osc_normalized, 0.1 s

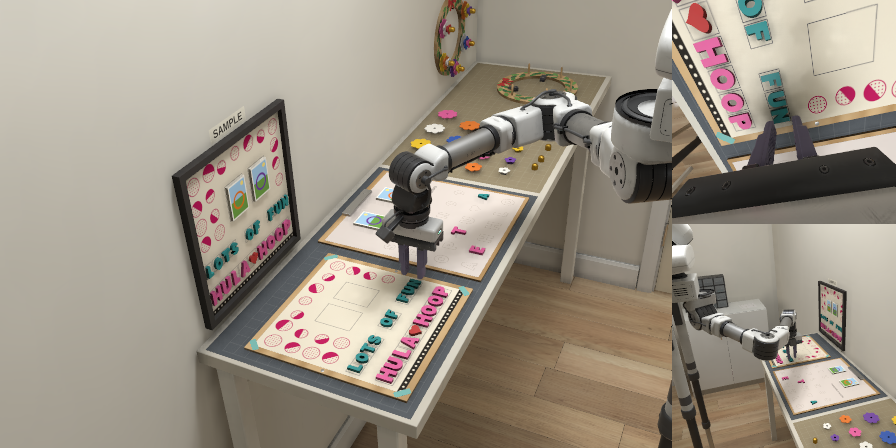R 641 37 33, 0 0 -100, 100 1 0, 24. Base. Camera 135 1134 929, 44 -72 -54, -87 -48 -7

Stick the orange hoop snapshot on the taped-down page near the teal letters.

[0.061, -0.096, 0.023, 0.000, 0.000, 0.000, -0.03, 0.000, 0.000, 0.000]
